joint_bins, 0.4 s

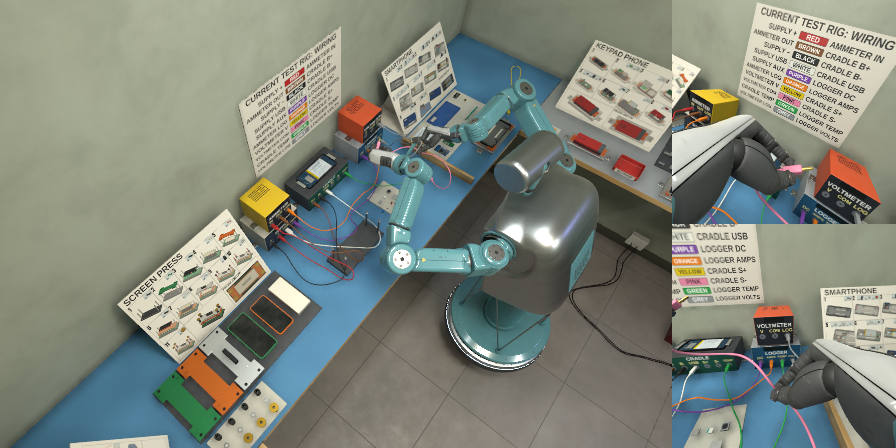R joints 130 31 -86 121 -120 78 -47, 578 -7 167, 26 62 -74, 92 -39 -1, 0, tips 16 42 125, 17 51 126, 6 45 63. L joints 122 50 -69 116 -129 79 -48, 657 162 275, 60 -64 -47, -73 -69 0, 0, tips 9 -34 124, 17 -54 126, 6 -45 63. Torso joints 91. Base. Camera 76 1067 1474, 35 -40 -85, -77 -64 -1

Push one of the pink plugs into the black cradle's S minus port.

121 136 118 129 112 117 135 0 128 128 128 128 128 128 128 128 128 127 94 103 112 104 184 160 1 127 127 128 128 128 128 128 128 128 128 128 128 128
